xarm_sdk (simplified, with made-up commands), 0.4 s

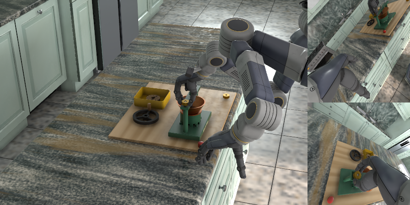R 508 -146 1041, 0 0 -100, 81 -59 0, 24, tips 16 30 124, 24 68 126, 7 70 125, -9 40 60, -21 40 54. L 369 292 1083, 0 0 -100, -82 57 0, 96, tips 15 12 123, 21 -105 124, 4 -106 125, -13 -107 122, -28 -104 102. Base. Camera 383 1392 1865, 14 -87 -47, -99 -14 -3
right.set_servo_cartesian([507.9, -146.2, 1041.0, -179.8, 0.1, 54.2])
right.set_gripper_position(216)
right.move_thumb(15.9, 29.6, 123.8)
right.move_index(24.1, 68.0, 125.6)
right.move_middle(6.8, 70.1, 125.3)
right.move_ring(-9.4, 40.2, 60.0)
right.move_little(-21.4, 39.6, 54.4)
left.set_servo_cartesian([369.2, 291.7, 1083.3, 179.8, 0.1, -125.0])
left.set_gripper_position(850)
left.move_thumb(15.1, 12.3, 123.0)
left.move_index(21.1, -105.3, 124.3)
left.move_middle(4.0, -106.4, 125.0)
left.move_ring(-12.5, -106.9, 121.6)
left.move_little(-28.1, -104.4, 102.2)
base.move(0.0, 0.0, 0.0)

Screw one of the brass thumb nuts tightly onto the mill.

right.set_servo_cartesian([507.0, -149.6, 1040.6, -179.8, -0.5, 105.2])
right.set_gripper_position(236)
right.move_thumb(15.9, 28.0, 123.1)
right.move_index(23.5, 68.8, 124.8)
right.move_middle(6.9, 69.0, 124.8)
right.move_little(-21.1, 39.6, 54.5)
left.set_servo_cartesian([368.8, 290.0, 1084.0, 179.8, 0.2, -125.0])
left.move_thumb(15.1, 12.0, 123.1)
left.move_index(21.1, -105.7, 124.2)
